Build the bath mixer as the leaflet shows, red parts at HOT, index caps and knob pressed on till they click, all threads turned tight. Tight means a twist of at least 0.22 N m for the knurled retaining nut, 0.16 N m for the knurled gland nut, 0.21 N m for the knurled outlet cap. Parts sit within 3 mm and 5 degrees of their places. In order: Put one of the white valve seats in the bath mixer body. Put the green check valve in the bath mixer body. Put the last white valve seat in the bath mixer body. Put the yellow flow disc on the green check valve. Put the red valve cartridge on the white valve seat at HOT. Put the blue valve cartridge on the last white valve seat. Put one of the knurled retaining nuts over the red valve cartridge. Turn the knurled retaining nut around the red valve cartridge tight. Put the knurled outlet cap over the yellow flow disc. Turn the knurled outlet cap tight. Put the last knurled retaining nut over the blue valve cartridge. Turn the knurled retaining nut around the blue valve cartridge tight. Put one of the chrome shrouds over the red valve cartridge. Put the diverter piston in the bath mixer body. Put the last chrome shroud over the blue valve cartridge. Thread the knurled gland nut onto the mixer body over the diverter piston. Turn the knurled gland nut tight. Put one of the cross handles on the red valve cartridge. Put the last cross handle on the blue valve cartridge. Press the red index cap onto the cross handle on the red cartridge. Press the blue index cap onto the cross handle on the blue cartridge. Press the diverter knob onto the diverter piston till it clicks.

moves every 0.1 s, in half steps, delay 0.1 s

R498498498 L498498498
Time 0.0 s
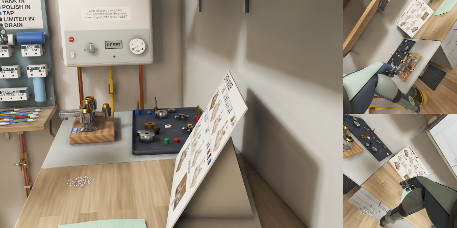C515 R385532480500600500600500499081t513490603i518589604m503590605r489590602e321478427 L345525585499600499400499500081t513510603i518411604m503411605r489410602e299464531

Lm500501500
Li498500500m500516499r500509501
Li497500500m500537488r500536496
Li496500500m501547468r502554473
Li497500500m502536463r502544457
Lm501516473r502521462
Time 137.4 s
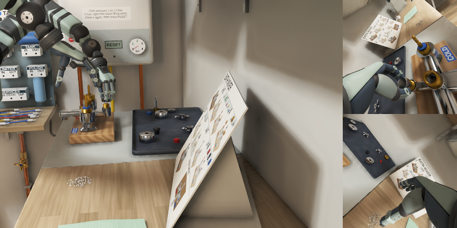C515 R439546501500600500599500515081t513490603i518589604m503590605r489590602e387488439 L440578595500600500434500575024t513480604i520444605m506442605r491464547e373492645

hold
hold
hold
hold
hold
L498500496
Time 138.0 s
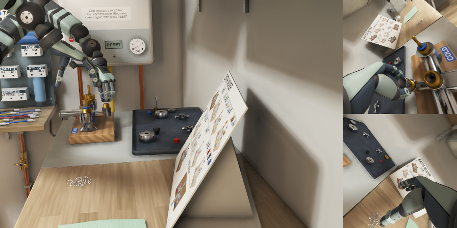C515 R438546501500600500599500515081t513490603i518589604m503590605r489590602e387488439 L440578595500600500434500575024t513480604i520444605m506442605r491464547e373492645

hold
hold
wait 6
L498502498
L498508498
L498510500
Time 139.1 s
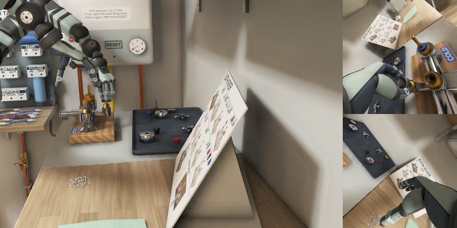C515 R438546501500600500599499515081t513490603i518589604m503590605r489590602e387488439 L440579595500600500434500575024t513480604i520444605m506442605r491464547e374492645

L498510500
L498508500
L498508500
L498506500
hold
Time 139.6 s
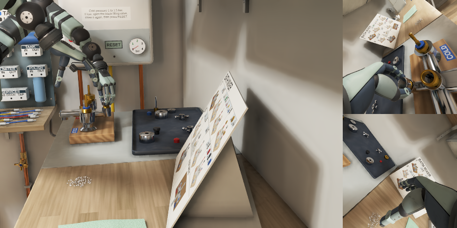C515 R438546501500600500599499515081t513490603i518589604m503590605r489590602e387488439 L440582595500600500434500575024t513480604i520444605m506442605r491464547e375494645

L498498500
hold
hold
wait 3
L498498500500526500500
L498500500502556500500
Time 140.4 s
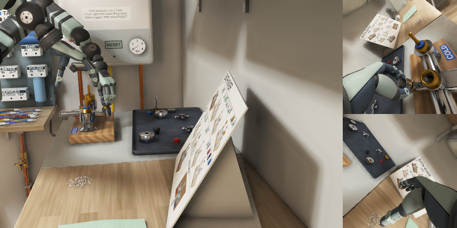C515 R438546501500600500599499515081t513490603i518589604m503590605r489590602e387488439 L440582595500600500436500577024t513480604i520444605m506443605r491464547e375494645

L498500500502582500500
L498500500500600500500t500484495i500507498m499507497
L498500502500608502500t500482495i500508498m499508497
L498500500502610502500t500481494
L498500500502610500500t500482495
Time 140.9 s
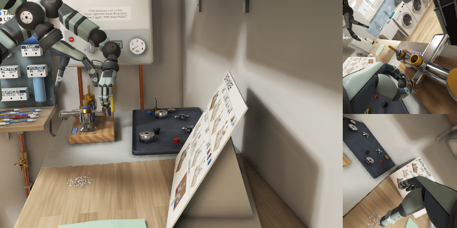C515 R438546501501600500599499515081t513490603i518589604m503590605r489590602e387488439 L440582595500600500516500599024t514479604i521443605m505442605r491464547e386495636

L496498500500610500500
L496498500500608500500
L498498500502606500500t500486496i498507498m500506498
L498498500502590500500t500495499i499502499m500502499
L498498500502564500500t500501500i501500500m500499500
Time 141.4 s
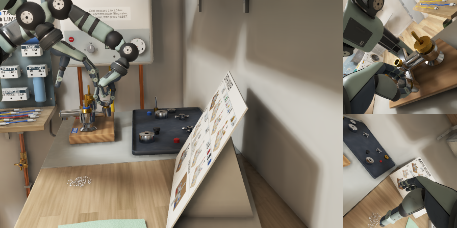C515 R438546501500600500599500515081t513490603i518589604m503590605r489590602e387488439 L440582595500600500592500539024t515479604i521443605m505442605r491464547e402496609

L498498500500510500500i501500500
L498498502500458500500t499501500i500499500m500499500
L496500504500422498500m500499500
L496500504500400498500t500502500i499498500m500497500
L496498502498392498500i500498500
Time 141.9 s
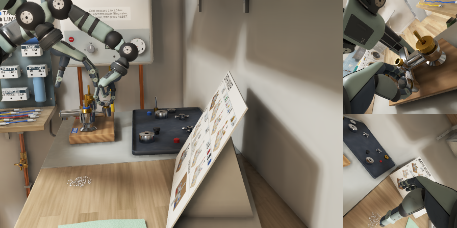C515 R438546501500600500599500515081t513490603i518589604m503590605r489590602e387488439 L440582595500600501581499559029t514482605i521441605m505440605r491464547e401496610

L498498500498390498500
L498498498498390500500t499500500i500498500r500501503
L498496498498392500500t499500500i499499500r500502505
L498496500498392500500m501500500r500502506
L498498500500394498500t499498500i499503500m501501500r500501506
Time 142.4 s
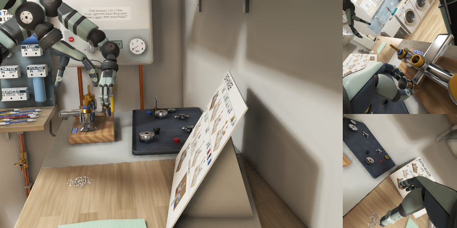C515 R438546501500600500599500515081t513490603i518589604m503590605r489590602e387488439 L440582595500600500490500599032t514483605i521438606m505438605r491466550e386494636

L498498500500410498500t499495500i499506500m501505500e456496532
L498498500500436498500t499495500i500506500
L500498500500488500500t499500500m500505500
L500500500500540500500t501496499i500503499m499502499
L500500500500580500500t502488497i499505498m499504498r500500498
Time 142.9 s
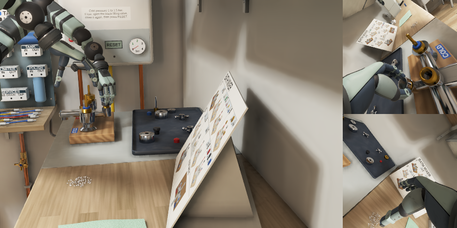C515 R438546501501600500599499515081t513490603i518589604m503590605r489590602e387488439 L440581595500600500444500583027t513482605i520442606m506441606r491466555e376492643

L498500500500602500500t502480494i498508497m499506497
L498498500500608500500i498509498m500507498r500500497
L498498498502610500500t500482495i499510498m500507498
L498498498502610500500t499483495i499511497r500500498
L498498498500610500500r500500498
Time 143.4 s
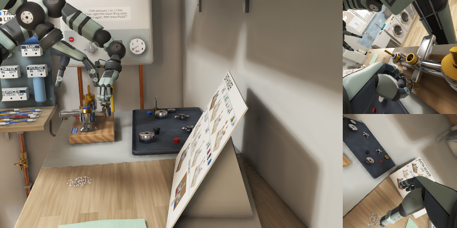C515 R438546501500600500599500515081t513490603i518589604m503590605r489590602e387488439 L440582595500600500536500593025t514479604i520442605m505442605r491466552e390494631

L498498498500610500500r500500498
L498498498502606500500t499487497i499508498m500506498
L498496498502590500500t500496499i500503499m500502499r500500501
L498496498502562500500t500501500i500499500m500499500
L496498498500510500500
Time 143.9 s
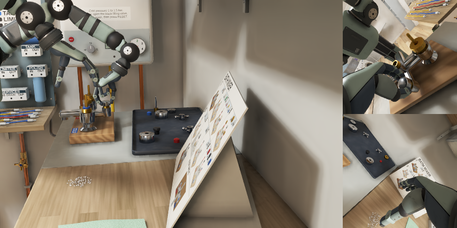C515 R438546501500600500599500515081t513490603i518589604m503590605r489590602e387488439 L440582595500600500596500527026t515480604i521441605m505442605r491466551e403496604

L496498500500460498500t499500500i500499500m500499500
L496500504500422498500t499500500m500498500
L496500504500400500500t500501500i500498500m500498500
L496500504498390500500
L496498502498390498500
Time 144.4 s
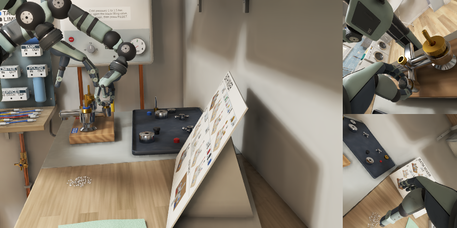C515 R438546501500600500599500515081t513490603i518589604m503590605r489590602e387488439 L440582595500600500567500575031t514483604i521439605m505440605r491466552e399495616

L496498500498392498500
L498498498500392500500t499500500r500500502
L500498500500390500500i499500500m501499500r500500503
L500498500498394498500t498498500i499502500m501501500r500500504
L498498500498412498500t499495500i500505500m501504500r500500502e458494532
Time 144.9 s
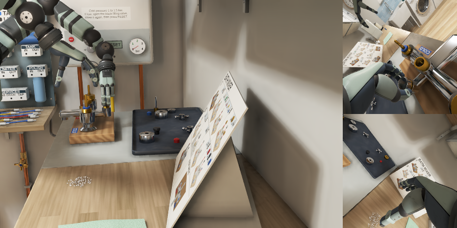C515 R438546501500600500599500515081t513490603i518589604m503590605r489590602e387488439 L440582595500600500470500595032t513483604i520438605m505439605r491466554e382492637

L498498500500432500500i500505500
L500498500500462500500t500501500i500505500m500502500
Lt501496499i499502499
Lt502488497i499504498m499505498r500500498
Lt502484497i499505499m499506498
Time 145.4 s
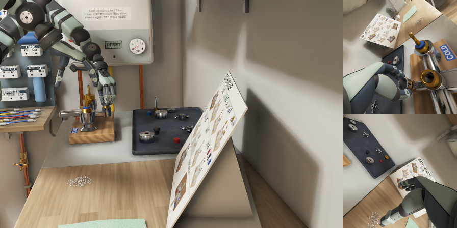C515 R438546501500600500599499515081t513490603i518589604m503590605r489590602e387488439 L440582595500600500434500575027t512481604i520443605m506441605r491466555e376490642

L498498500500504498500t502486497i499505499r500500497
L498498500500526498500t501485496i499507498m500506498
L500498500502554500500t501484496i499508498m500507498r500500498
L500498498502580500500r500500498
L500498498500600500500t500483495i499509498m500508497r500500498
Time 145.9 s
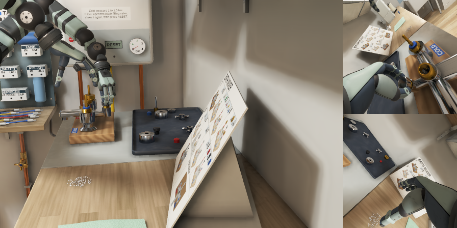C515 R438546501501600500599499515081t513490603i518589604m503590605r489590602e387488439 L440582595500600500457500590024t514479604i520442605m505442605r491466552e378491641

L498498498500608500500r500500498
L498498498502610500500r500499498
L498498498502610502500r500499498
L498498498502612502500
L498498498500612500500
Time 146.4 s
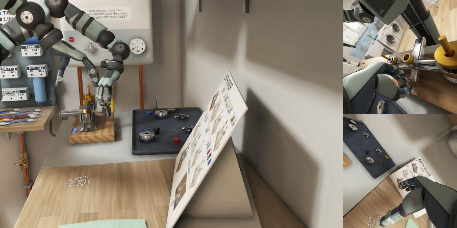C515 R438546501500600500599499515081t513490603i518589604m503590605r489590602e387488439 L440582595500600500554500584024t514479604i520442605m505442605r491465549e394494625

L498496498500608500500t499487496i499507498m500505498r500499499
L496496498502590500500t500496499i500502499m500502499r500499500
L496496498502564500500t500501500i500499500m500499500r500500501
L498496498502512500500r500501501
L498498500500462500500t499500500i500499500m500499500
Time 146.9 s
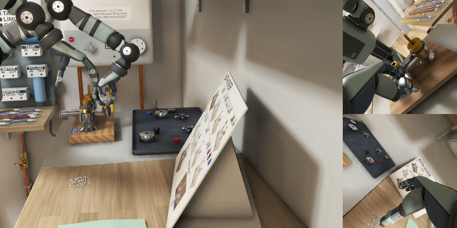C515 R438546501500600500599500515081t513490603i518589604m503590605r489590602e387488439 L440582594500600500597500522027t515481605i521441605m505441605r491465548e404496601

L496500504498422498500t499500500m500499500
L496500504500400498500t500501500i500498500m500498500
L496498504500392500500e454494604
L496498502498390500500i500499500
L496498500498390500500t500501500
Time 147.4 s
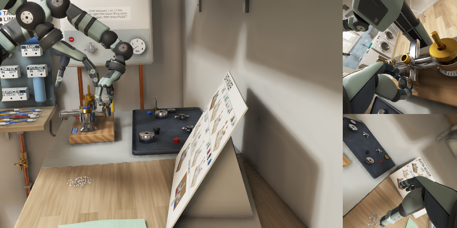C515 R438546501500600500599500515081t513490603i518589604m503590605r489590602e387488439 L441582595500600500550500587031t514482605i521439605m505439605r491465549e397495621

L498498498498392498500i499500500r500501503
L498498500500390498500r500501504
L498498500500394500500t499498500i499502500m500501500r500501506
L498498500498412500500t499494500i500505500m500504500
L500498500500438498500
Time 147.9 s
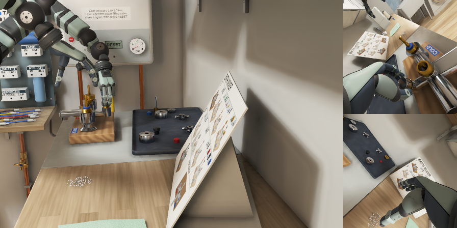C515 R438546501500600500599499515081t513490603i518589604m503590605r489590602e387488439 L440582595499600500453500588030t513482605i520440605m505440605r491467554e379492640

L500500500500488498500t500499500i500505500m500499500
L500500500500540500500t501495499i499502500m500501500
L500500500502578500500t502487497i499504499m500505499r500499498
L500500500502600500500t501480494i499507497m500508497r500500497
L500500498500610500500i499509497m500508497
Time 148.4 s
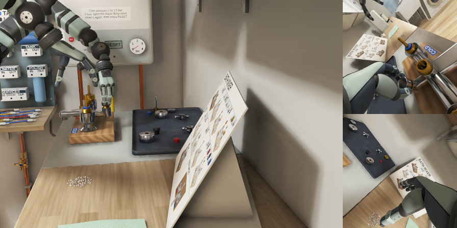C515 R438546501501600500599499515081t513490603i518589604m503590605r489590602e387488439 L440582595500600500474500597026t514480605i520442606m505441605r491466554e380492640

L498498498500612500500t499481494i499511497m500509497r500500498
L498498498500612500500i499510498r500500498
L498498496500612500500r500500498
L498498496502612500500r500500498
L498498498502608500500t499486496i499507498m500506498
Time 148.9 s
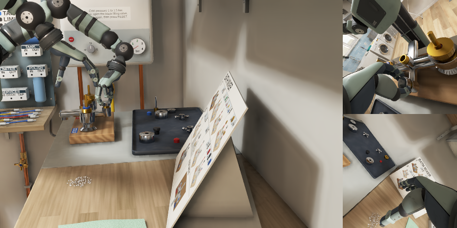C515 R438546501500600500599500515081t513490603i518589604m503590605r489590602e387488439 L440582595500600500570500571024t514479604i520442605m505442605r491466551e397495620

L498496496502590500500t500495499i500502499m500502499r500500501
L498498498500564500500t500501500i500499500m500499500
L496498498500514500500
L496498500500462500500t499500500i500499500m500499500
L496498502500422500500t499500500m500499500
